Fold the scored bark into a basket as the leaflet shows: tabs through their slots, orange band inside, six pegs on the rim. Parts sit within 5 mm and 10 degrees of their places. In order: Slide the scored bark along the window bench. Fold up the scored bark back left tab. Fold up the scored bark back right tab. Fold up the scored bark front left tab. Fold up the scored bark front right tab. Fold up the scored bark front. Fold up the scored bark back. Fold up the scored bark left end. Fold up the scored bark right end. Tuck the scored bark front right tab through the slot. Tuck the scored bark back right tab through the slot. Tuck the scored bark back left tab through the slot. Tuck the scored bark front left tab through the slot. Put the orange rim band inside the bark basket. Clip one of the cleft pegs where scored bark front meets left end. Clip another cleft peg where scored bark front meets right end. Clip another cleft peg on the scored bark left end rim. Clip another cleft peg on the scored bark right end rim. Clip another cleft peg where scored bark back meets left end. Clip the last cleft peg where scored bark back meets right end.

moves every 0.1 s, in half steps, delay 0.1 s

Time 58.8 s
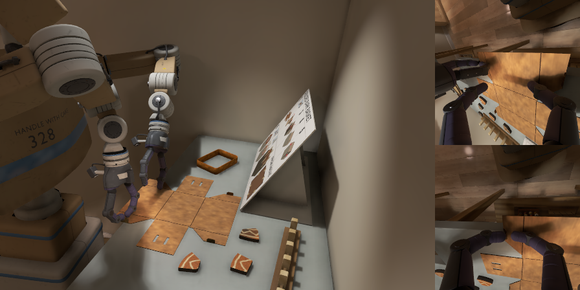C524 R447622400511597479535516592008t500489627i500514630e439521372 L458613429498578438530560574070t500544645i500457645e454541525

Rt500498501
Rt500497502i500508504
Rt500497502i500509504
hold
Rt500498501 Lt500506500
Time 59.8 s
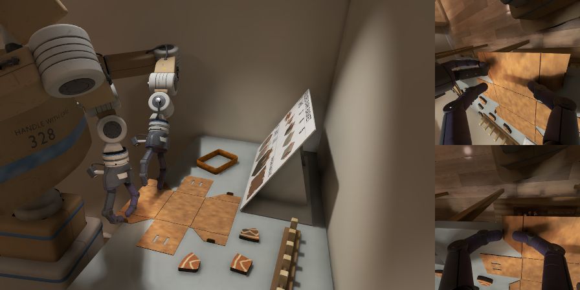C524 R447622400512597481535514593015t500484631i500515631e439521371 L458613429498578438530560574070t500543644i500457645e454541525

R501502504514500495500 Lt500505501
R501502504520500494500t500501500
R501502504522500492500
R501502504522500492500t500502499i500506503
R499502503523500491500
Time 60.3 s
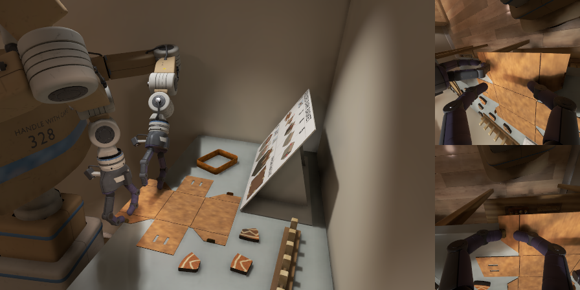C524 R447623402518598497535496594017t500484630i500518632e440522361 L458613429498578438530560574070t500543644i500457645e454541525

R498502501519500492500i500504502 Lt500505501
R498502501514500495500i500502501e499504477
hold
Ri500499500
Rt500500502 Lt500504501
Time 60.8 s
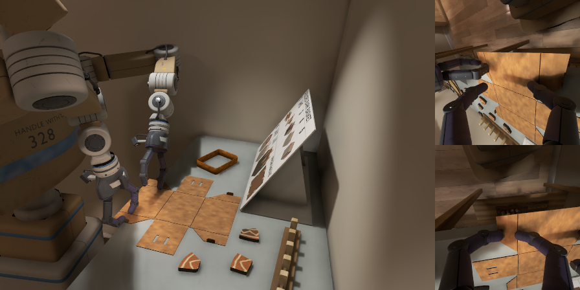C524 R448623402521597507535486593017t500485629i500519633e439522355 L458613429498578438530559574070t500543645i500457645e454541525

Ri500498499
Ri500497499
R498502501502500499500t500499502i500497498
Rt500499503
Ri500498499
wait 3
Rt500498504
hold
hold
R499502503500500500500t500497504
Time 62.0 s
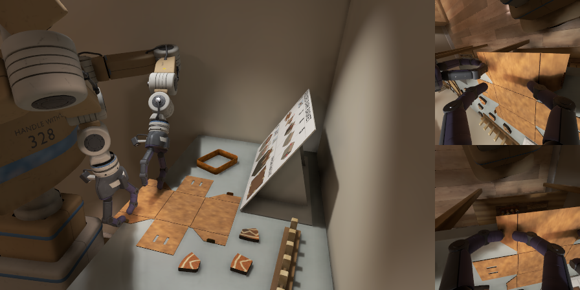C524 R447623402522597507535485593013t500486630i500515631e439522354 L458613429498578438530559574070t500543645i500457645e454541525

R498502501498500501500
R498498497492500503500
R497494492488500503500 L495502496
R494486485486500505500 L493496497
R491478480486500505500t500498501 L493486497
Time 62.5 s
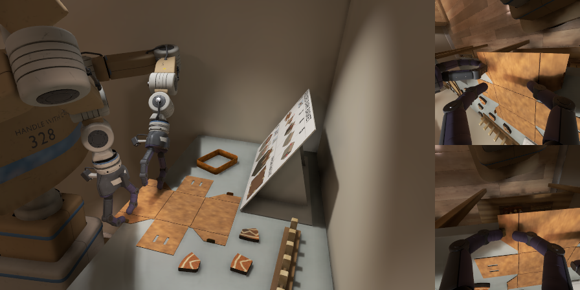C524 R447621400519598500535494593015t500483633i500515631e439520358 L458613429498578438530560574070t500544645i500457645e454541525

R490474482t500501498 L496478498t500503500e497486502
R491476484t500502497 L496474498t500499499
R494484487 L496478498t500497499
R495492493 L499486498
hold
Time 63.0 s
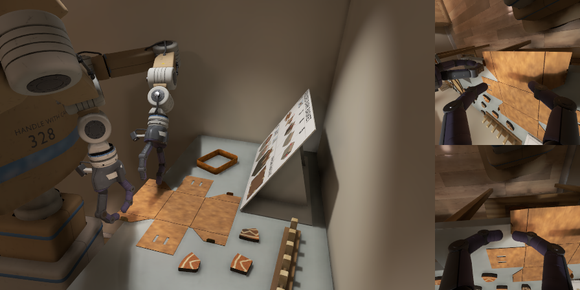C524 R446617396518598496535497594014t500485630i500515631e437516356 L458608428498578437530560574071t500545645i500457645e454538525

hold
hold
hold
R499494506502490499500t500487501i500512500 L505496497t500499499i500501499
R500488517501476497500t500485501i500515500 L517492493497502502500
R503480532501454494500 L534488486496504505500t500499499
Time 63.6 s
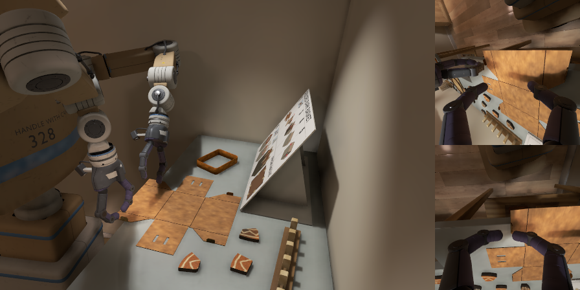C524 R446616397518598497532497595019t500482631i500517631e436516355 L459608428498578437530561574070t500544644i500457645e453537525

R505472545502434492500 L548486482496502508500
R506470554502420489500 L557482478494502509500
R506472561502414489500e494492502 L563480476491504508500
R507482563501410487500t500500499e499500503 L566480476491504508500
R507498563501408487500e509516503 L566484476492502510500
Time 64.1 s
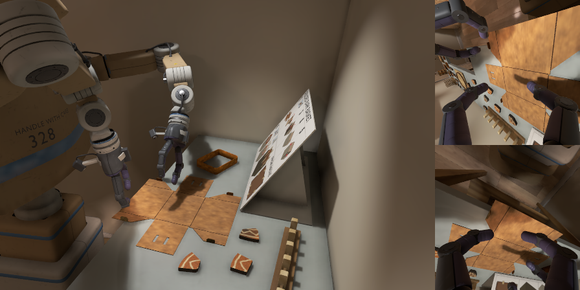C524 R448609412523596513462496592044t500470631i500530631e435513357 L474603422489573433527568569068t500543643i500458644e456540518

R509516562502408489500e519532506 L562492484490502514500
R510528561502410489500e524542510 L559502494486500519500
R510530556502420489500e522540514 L551516507484496523500
R506526547502432492500e517534515 L539526514483494524500
R502516530501452494500e511524509 L526524516485494520500
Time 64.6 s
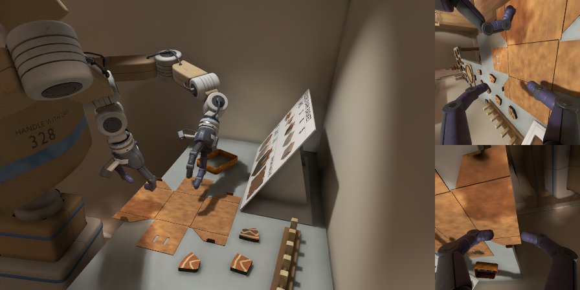C524 R451615429514594530407502536043t500470630i500530631e440522362 L490605420477561425514579560068t500543643i500458644e459548508

R500508517502474496500e506514505 L513516513490496514500
R497502507501488497500 L505506507
hold
R499498498502500499500
hold
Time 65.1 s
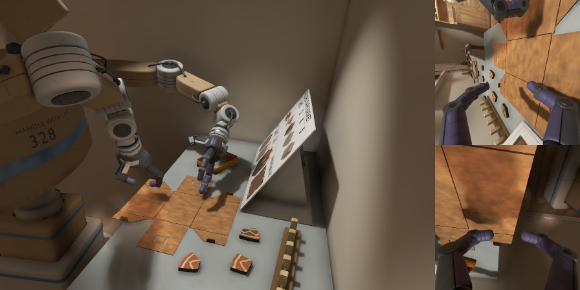C524 R451617433510594532402505518043t500470630i500530631e440523363 L493608423473554421506583555068t500543643i500458644e459552507

hold
R497502499 L497502499
R498508501 L496508501
R500516500 L494516499500498500500
R502522499 L497522499
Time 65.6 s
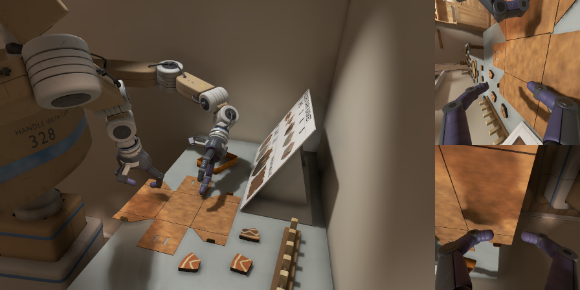C524 R451619433511594533402505519043t500470630i500530631e441525363 L493609423473555421506583555068t500543643i500458644e459554507

R502518499 L497518499
R502512496 L497512499
R507506495 L496508498
R514500495 Lt500505501
R514498495 Lt500507501
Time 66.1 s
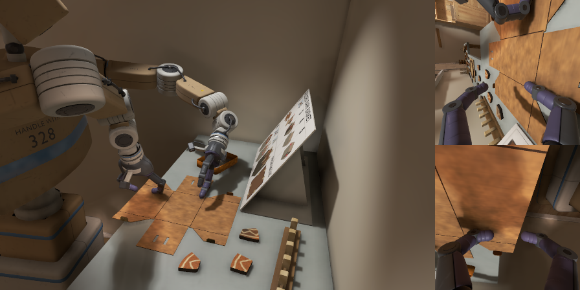C524 R453623433511594533402505519043t500470630i500530631e442528363 L493613423474555420505583555063t500537642i500458644e459555507

R508498494 L495502496498500501500t500508501
R505498497i500498499 Lt500509501
R502496496i500496499 Lt500510501
R501490497i500494499 Lt500511501
R501486497 Lt500512502
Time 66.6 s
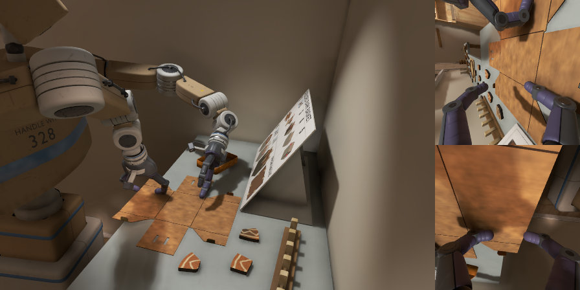C524 R455623432510594533402504519047t500470630i500534631e442528362 L493613423474554420505583555063t500538642i500458644e459556507

R502480499i500493499 Lt500513501
R502472499i500492498 Lt500513501
R506464498 Lt500514501
R511458498499500498500i500491498
R518452495499500496500 Lt500515501
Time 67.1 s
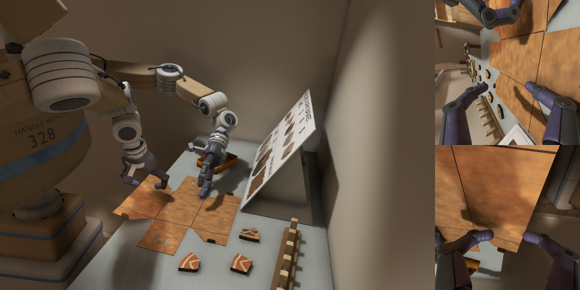C524 R455616432510594533402504518046t500470630i500533632e440523361 L493612423474554420505583555065t500539643i500458644e459555507

R522450492500502493500i500490497
R526452489498504489500e482466495 Lt500516500
R531454488496506483500i500490497e480464502
R537458487497508478500e482468505
R539464486496510473500 Lt500516500
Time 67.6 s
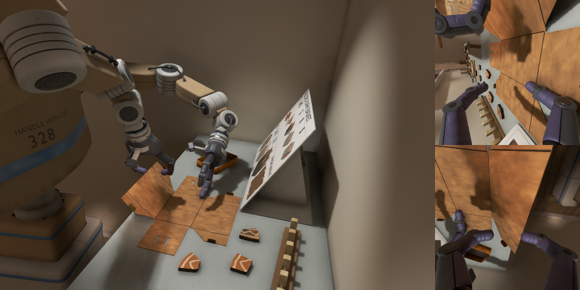C524 R461605430518593531403512520042t500470630i500528630e436515360 L493612423474554420506583555065t500540643i500458644e459556507

R541472482496510473500
R540478477496510476500i500498501 Lt500516500
R538486467497508478500i500501501
R535492456496506481500i500502501
R533500446497506485500i500503501
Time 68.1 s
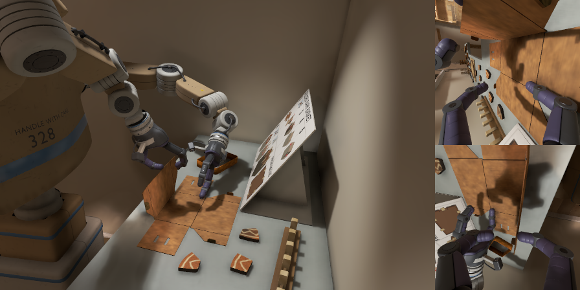C524 R474598423543587525411536528038t500470630i500524629e433510358 L493612423474554420505583555066t500540643i500458644e459555507

R534506440498504489500i500503501
R532512444499504491500i500503501
R532516454499504491500
R532520468498502494500i500502500
R531522478498502494500e510520493 Lt500517500
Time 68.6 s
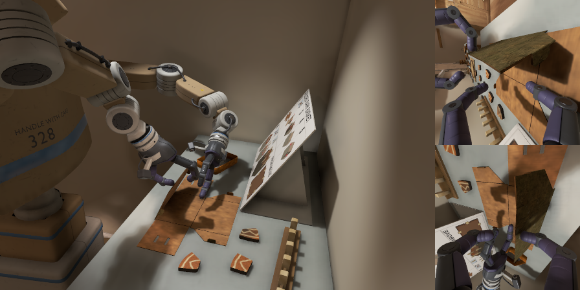C524 R482601410551583522415544531042t500470630i500529631e434513350 L493612423474554420505583555066t500540643i500458644e459555507

R524520489i500501500
R517516493499502496500
R509510496
hold
R500486500
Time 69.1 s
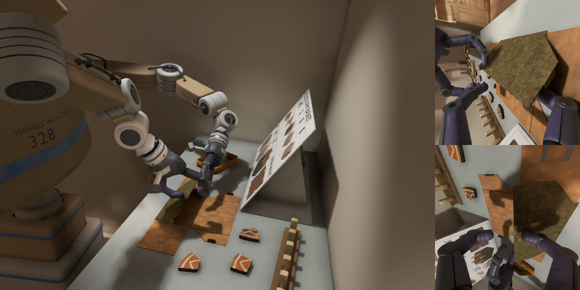C524 R489606406554582521417547531044t500470630i500530630e436517349 L493612422474554420506583555066t500541643i500458644e459555507

R500470500i500500501
R500454500
R498442501
R497446499 L496504501
R497456499 L494498502
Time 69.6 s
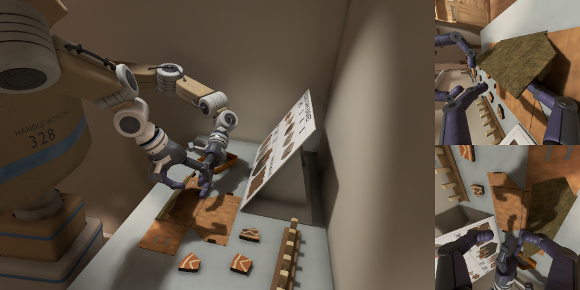C524 R489596407554581521418547531044t500470630i500530631e432511348 L493612422474554420506583555066t500541643i500458644e459555507

R498474501 L491484501
R498488501 L483472504501502502500
L468460510500508500500t500509499
L449454513500514500500t500500499
R501502502503500501500 L435474515500518500500t500489501
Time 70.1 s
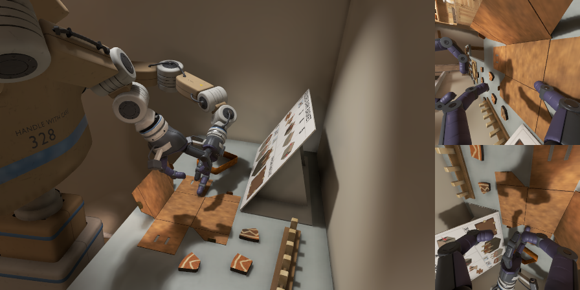C524 R489591406554582521417547531044t500470630i500530631e431510347 L489605424471554421507583555082t500556643i500458644e458550513

R509510503505504504500 L431500516500520500500t500488501
R529528507513512513500e523532506 L447518512498516501500t500491501
R549548515524518520500e536556507 L464522508499510503500
R571568522535526527500e548584510 L481516504501506502500t500498500
R585582524541532532500
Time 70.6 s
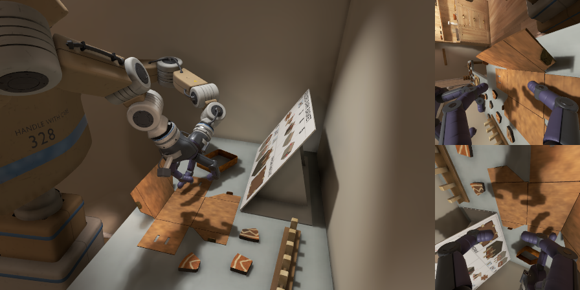C524 R496598409548584525417536542044t500470630i500530631e435516348 L476607427461554425514584553069t500544644i500458644e457551517

R580578521539530532500
R563562517531524525500
R540538512522516514500 L496496501
R521520505513510508500
R507506503
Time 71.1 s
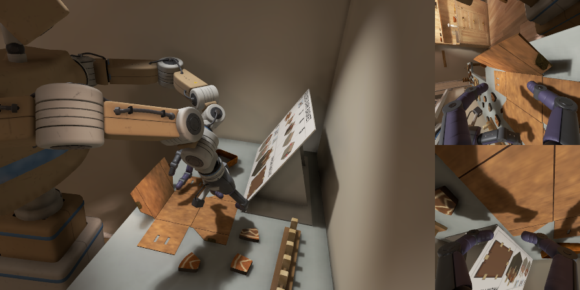C524 R515617414534584541426497567044t500470630i500530631e445540355 L475608427460554426514583553068t500543644i500458644e457551517

hold
hold
hold
R497502499502500499500 L496504498
R498508501 L494510499500498500500
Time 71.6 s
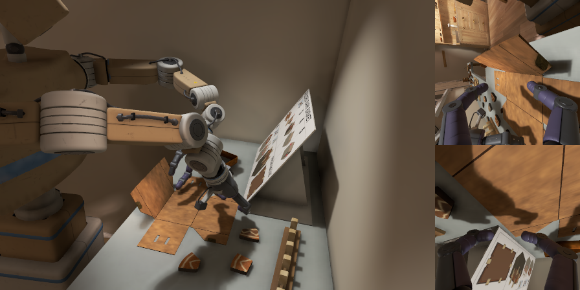C524 R515618415534584542427496568044t500470630i500530631e445541356 L475608427460554426514583553068t500543644i500458644e457551517

R497516502 L496516501
R497520502 L496520501
R496518501 L497516499
R491512501 L497512499
R486504500 Lt500503500
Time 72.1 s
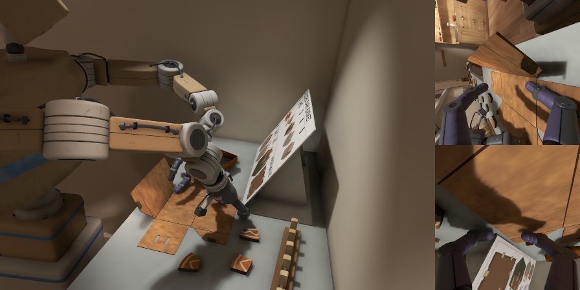C524 R515622416534584543426496568044t500470630i500530631e446544356 L475612427461554426514583553065t500539643i500458644e457554517

R481500501500498500500 L496506498t500506501
R484500501 Lt500507501
R487500502i500501500 Lt500509501
R488500501t500499500i500499499 Lt500510501
R491496501t500503499i500495498 Lt500511501
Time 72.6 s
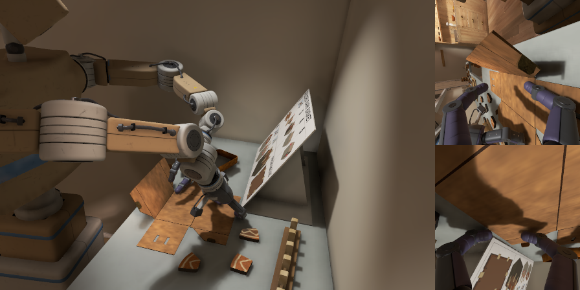C524 R513622416535583543426496567046t500467631i500530631e445544354 L475613428461554426514583554063t500537643i500458644e457554517

R493492500t500506499i500492498 Lt500512501
R494486502t500508498i500491497 Lt500513501
R494480502t500504499i500504502 Lt500514501
R492474503t500504498i500507502 Lt500515501
R488464503t500505498 Lt500515501
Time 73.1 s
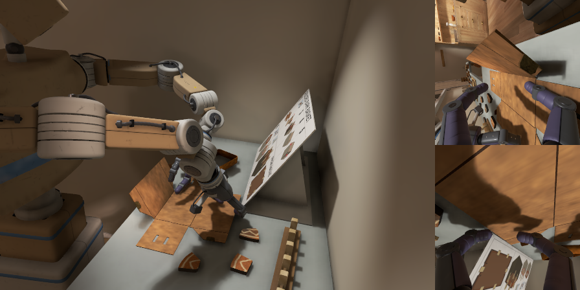C524 R512619416534584543426496567043t500466631i500526630e445542353 L474613427461555426514583554064t500538643i500458644e457554517

R483458504t500506498 Lt500516501
R479452505502498503500 Lt500517501
R473450506502496506500t500507497 L497506499
R467452508503494512500t500508497 Lt500518500
R461456507505490518500t500508497
